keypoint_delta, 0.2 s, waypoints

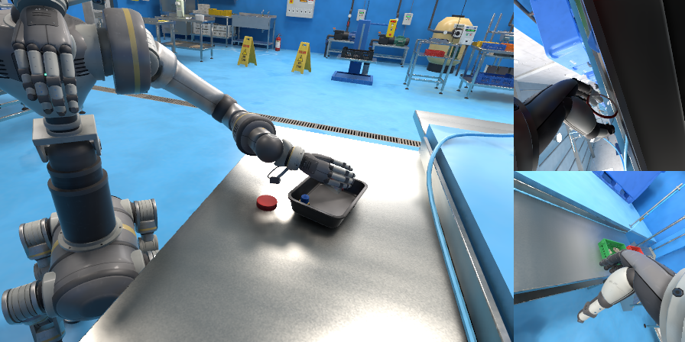R -259 137 440, 0 100 0, 44 0 -90, 81, tips 13 -10 103, 18 89 104, 3 90 105, -11 90 102, -24 88 86. L 242 389 689, 88 36 31, -39 17 91, 45, tips 13 -11 104, 18 -67 105, 3 -70 105, -10 -70 102, -23 -65 91. Camera 461, 3 48 88, 100 -7 0

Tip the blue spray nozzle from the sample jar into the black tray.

R500500500 L495506496511480491498486517t500472493i500515498m500508499r501505500l500501500
